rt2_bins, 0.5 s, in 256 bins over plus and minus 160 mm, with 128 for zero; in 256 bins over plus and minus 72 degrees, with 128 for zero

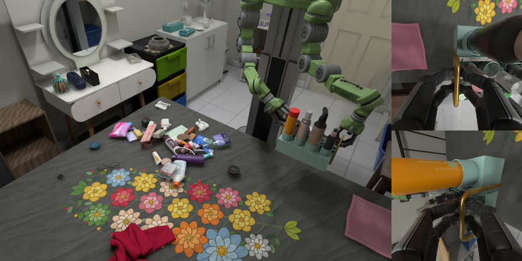R 458 303 392, -1 84 -54, 1 -54 -84, 0, tips 19 4 140, 18 10 147, -18 7 146, -18 -2 144. L 453 554 385, -1 -12 -99, 0 -99 12, 0, tips 19 6 145, 18 -2 144, -18 -4 145, -18 4 144. Base. Camera 1622 544 1163, -64 -46 -62, -61 80 3

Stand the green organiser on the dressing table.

0 135 166 163 128 127 128 255 128 128 128 128 128 128 128 128 128 128 128 128 137 166 163 136 128 128 255 128 128 128 128 128 128 128 128 128 128 128 128 128 128 128
